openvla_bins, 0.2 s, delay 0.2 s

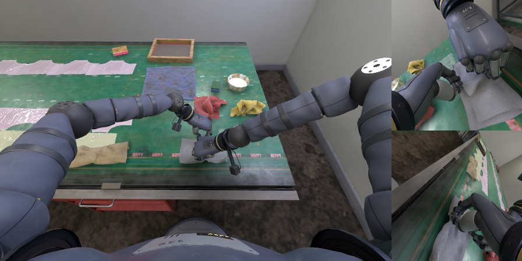R 29 111 667, -2 42 91, -100 -1 -2, 0, tips 16 42 122, 23 55 125, 6 55 125, -11 43 56, -22 42 51. L 28 35 722, 2 65 76, -100 -2 4, 0, tips 16 -44 122, 24 -55 125, 6 -53 123, -10 -43 56, -22 -42 51. Base. Head 0 55. Camera 1500, 0 -57 -82

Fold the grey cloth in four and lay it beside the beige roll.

128 125 124 128 128 128 0 128 128 128 128 128 128 128 128 128 128 128 128 128 128 128 127 125 124 128 126 128 0 128 128 128 128 128 128 128 128 128 128 128 128 128 128 128 128 128 128 128 128
